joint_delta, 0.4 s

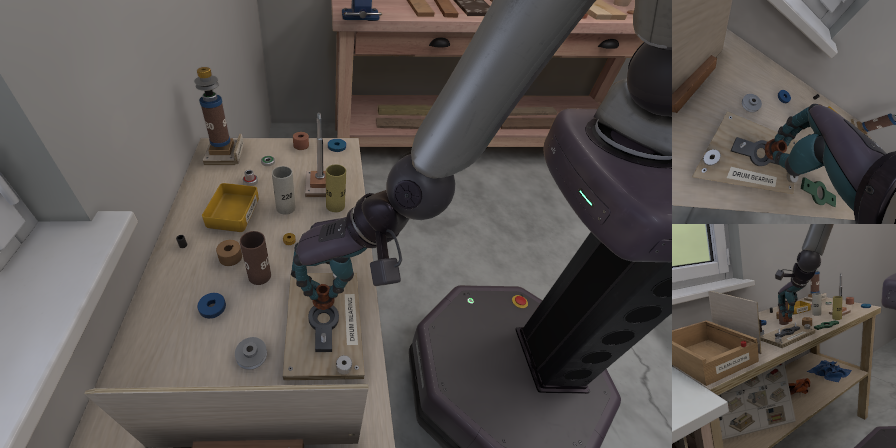R joints -28 45 -5 112 62 -19 -31, 525 153 93, 0 0 -100, 99 -16 0, 12, tips 15 31 124, 24 58 126, 7 58 125, -10 43 56, -22 42 51. Torso joints 647. Base. Camera 506 493 572, 0 -71 -70, -100 -1 2

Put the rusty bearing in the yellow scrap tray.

R540441465437954490101488t503527489i497484493m498486493r499499500l501499501 B500500500
